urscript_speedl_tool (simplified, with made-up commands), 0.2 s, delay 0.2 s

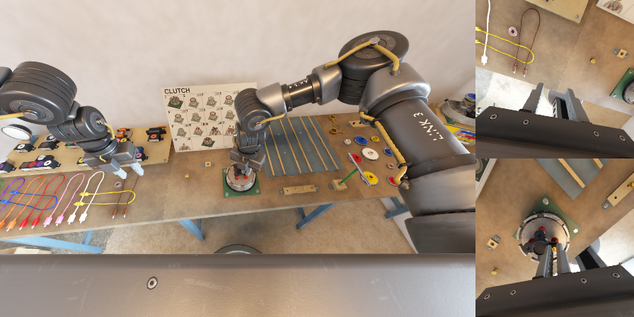R 33 528 317, 0 100 0, 88 0 -47, 9. L -345 446 262, 0 100 0, 98 0 22, 43. Base. Head 0 54. Camera 639, 0 81 58, 100 0 0

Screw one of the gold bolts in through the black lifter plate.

right: speedl(in_tool([0.004, 0.000, 0.000, -0.04, 0.01, 2.23]), a=5)
right: rq_move(255)
left: speedl(in_tool([0.000, 0.000, 0.000, 0.00, 0.00, 0.00]), a=5)
left: rq_move(156)
set_base([0.000, 0.000, 0.00])
set_head([0.00, 0.00])
